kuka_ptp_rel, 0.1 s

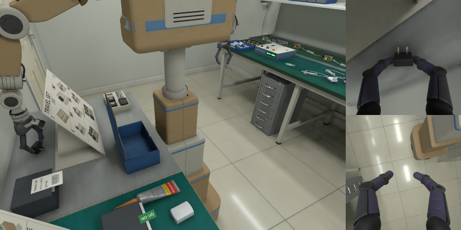R joints 28 24 39 45 -41 -104 -78, 295 -521 960, -33 12 -94, 25 97 4, 46, tips 0 -31 146, 0 31 146. L joints -18 76 -67 62 -5 15 54, 11 656 880, 0 0 -100, -87 49 0, 40, tips 0 28 146, 0 -29 146. Torso joints 749. Base. Camera -838 402 1480, 75 -35 -56, -43 -90 -1

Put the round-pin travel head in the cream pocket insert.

R: GRIP(45.3)
L: GRIP(24.0)
L: SET_thumb({thumb_x 0.0, thumb_y -3.0, thumb_z -1.3})
L: SET_index({index_x 0.0, index_y 5.6, index_z -1.8})
